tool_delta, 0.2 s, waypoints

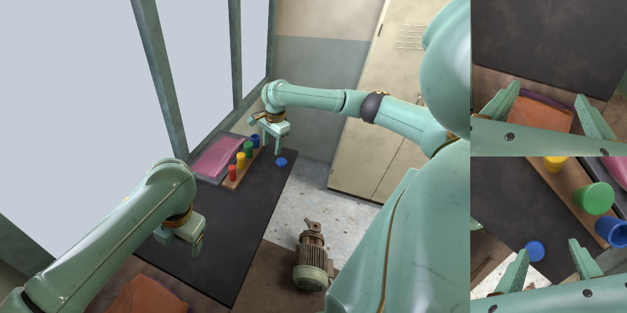R 114 517 654, -1 100 1, -55 -1 83, 58. L -146 470 260, -15 99 8, 89 17 -43, 80. Base. Camera 1377, -3 65 76, 100 4 0

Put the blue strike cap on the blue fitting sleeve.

R479472518501500500500 L500500500500500500500 B500500500
